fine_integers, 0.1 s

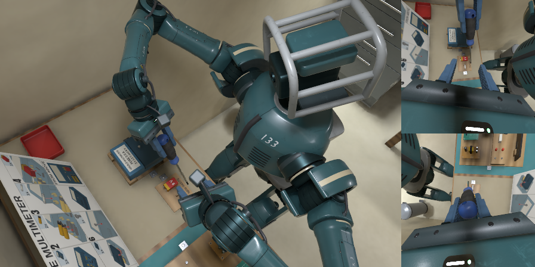R 361 -46 268, -26 42 -87, 85 53 0, 33. L 347 91 297, 1 -71 -71, -100 0 -1, 52. Base. Camera 496 311 970, -29 -44 -85, -91 41 10
36062,-4618,26793,-12959,-23384,-3391,3288,34742,9139,29676,17630,-17619,7345,5159,0,0,0

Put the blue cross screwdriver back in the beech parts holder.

35179,-584,27594,-16381,-19858,-5614,35,34748,8778,29276,17630,-17620,7350,5158,-12,3,0
